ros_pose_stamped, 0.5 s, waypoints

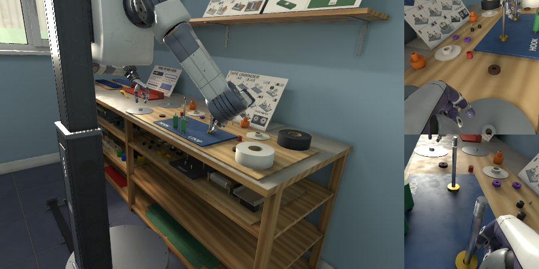R 435 -98 837, -41 22 -89, 50 87 -1, 15, tips 17 27 124, 16 68 125, 7 45 63, -10 43 56, -22 42 51. L 372 478 868, -31 -31 -90, -71 70 0, 22, tips 15 -21 124, 15 -72 125, 6 -44 74, -10 -40 66, -22 -39 60. Base. Camera -333 -915 1208, 62 71 -33, 77 -64 5
right_pose: {position: {x: 0.4351, y: -0.0985, z: 0.8367}, orientation: {x: -0.251, y: -0.938, z: -0.054, w: 0.232}}
right_gripper: {position: 0.0150}
right_thumb: {thumb_x: 0.0173, thumb_y: 0.0265, thumb_z: 0.1244}
right_index: {index_x: 0.0156, index_y: 0.0684, index_z: 0.1251}
right_middle: {middle_x: 0.0067, middle_y: 0.0446, middle_z: 0.0632}
right_ring: {ring_x: -0.0105, ring_y: 0.0428, ring_z: 0.0558}
right_little: {little_x: -0.0220, little_y: 0.0420, little_z: 0.0513}
left_pose: {position: {x: 0.3723, y: 0.4778, z: 0.8679}, orientation: {x: 0.376, y: -0.899, z: 0.087, w: 0.207}}
left_gripper: {position: 0.0217}
left_thumb: {thumb_x: 0.0149, thumb_y: -0.0214, thumb_z: 0.1243}
left_index: {index_x: 0.0153, index_y: -0.0723, index_z: 0.1255}
left_middle: {middle_x: 0.0062, middle_y: -0.0438, middle_z: 0.0739}
left_ring: {ring_x: -0.0097, ring_y: -0.0405, ring_z: 0.0660}
left_little: {little_x: -0.0216, little_y: -0.0388, little_z: 0.0595}
base: {forward: 0.0000, left: 0.0000, turn_left: 0.000}

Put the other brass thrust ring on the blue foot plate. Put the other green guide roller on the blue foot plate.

right_pose: {position: {x: 0.4348, y: -0.0984, z: 0.8385}, orientation: {x: -0.251, y: -0.940, z: -0.054, w: 0.225}}
right_gripper: {position: 0.0252}
right_thumb: {thumb_x: 0.0158, thumb_y: 0.0184, thumb_z: 0.1244}
right_index: {index_x: 0.0153, index_y: 0.0761, index_z: 0.1251}
right_middle: {middle_x: 0.0068, middle_y: 0.0442, middle_z: 0.0657}
right_ring: {ring_x: -0.0106, ring_y: 0.0419, ring_z: 0.0576}
right_little: {little_x: -0.0213, little_y: 0.0410, little_z: 0.0529}
left_pose: {position: {x: 0.3725, y: 0.4779, z: 0.8677}, orientation: {x: 0.376, y: -0.899, z: 0.087, w: 0.207}}
left_gripper: {position: 0.0220}
left_thumb: {thumb_x: 0.0146, thumb_y: -0.0227, thumb_z: 0.1243}
left_index: {index_x: 0.0152, index_y: -0.0724, index_z: 0.1254}
left_middle: {middle_x: 0.0061, middle_y: -0.0438, middle_z: 0.0740}
left_ring: {ring_x: -0.0097, ring_y: -0.0405, ring_z: 0.0662}
left_little: {little_x: -0.0215, little_y: -0.0390, little_z: 0.0594}
base: {forward: 0.0002, left: 0.0001, turn_left: -0.001}
